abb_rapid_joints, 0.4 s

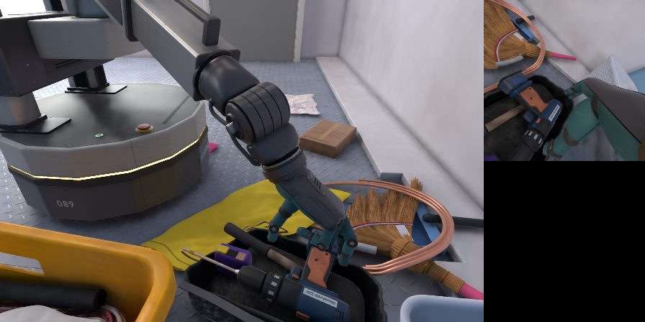R joints 45 71 216 18 -43 -48, 599 -498 208, -12 -11 -99, 98 -17 -10, 93, tips 15 -10 122, 24 103 119, 6 105 123, -9 31 78, -18 32 71. Torso joints 141. Camera 535 -839 559, -11 86 -50, 99 12 -1
MoveAbsJ [45.5,71.4,216.1,18.1,-43.1,-48.5], vmax, fine, tool0;
g_MoveTo 93.1;
Set_thumb [15.0,-9.9,122.0];
Set_index [23.9,103.2,119.1];
Set_middle [6.1,105.1,122.9];
Set_ring [-8.7,31.3,78.4];
Set_little [-18.5,32.2,70.6];
Set_torso [141.2];

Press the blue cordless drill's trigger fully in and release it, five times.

MoveAbsJ [45.1,71.1,219.8,18.2,-42.5,-48.3], vmax, fine, tool0;
Set_thumb [14.8,-9.7,122.0];
Set_index [23.9,103.3,119.1];
Set_middle [5.4,105.1,122.9];
Set_ring [-9.0,31.6,78.5];
Set_little [-18.1,32.2,70.7];
